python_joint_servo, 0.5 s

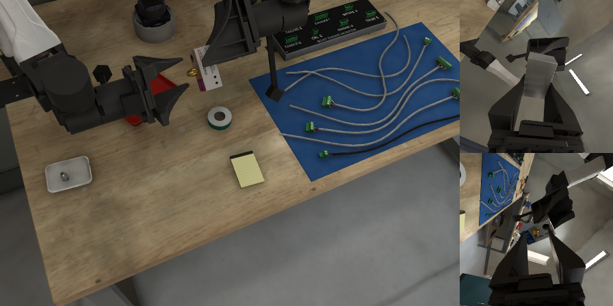R joints 14 1 130 -34 14 47, 333 -52 1010, -1 100 -3, -58 2 81, 42. L joints 28 -7 140 -46 27 -49, 340 -6 1023, -2 -100 2, 63 0 78, 40. Camera 777 -190 1540, -44 25 -86, 42 91 4
right.servo_j([0.249, 0.020, 2.277, -0.588, 0.237, 0.817])
right.gripper.move(0.042)
left.servo_j([0.496, -0.118, 2.440, -0.794, 0.479, -0.851])
left.gripper.move(0.040)

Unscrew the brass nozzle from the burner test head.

right.servo_j([0.267, 0.152, 2.321, -0.800, 0.260, 1.863])
left.servo_j([0.531, -0.056, 2.594, -0.996, 0.514, -1.884])
left.gripper.move(0.030)
